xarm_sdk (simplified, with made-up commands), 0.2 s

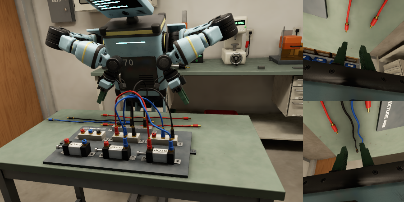R 360 -112 121, 0 -47 -88, 100 2 -1, 30. L 355 321 124, -1 48 -88, -100 -4 -1, 30. Base. Camera 1329 389 478, -91 -22 -34, -21 98 -6
right.set_servo_cartesian([360.0, -112.4, 121.4, -179.7, 28.3, 91.3])
right.set_gripper_position(231)
left.set_servo_cartesian([355.0, 320.9, 123.6, -179.5, 28.4, -87.3])
left.set_gripper_position(233)
base.move(0.0, 0.0, 0.0)

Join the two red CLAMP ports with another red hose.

right.set_servo_cartesian([328.5, -118.2, 93.5, -179.5, 36.4, 91.9])
left.set_servo_cartesian([326.8, 314.2, 94.7, -179.9, 36.2, -92.0])
base.move(0.0, -0.1, 0.0)
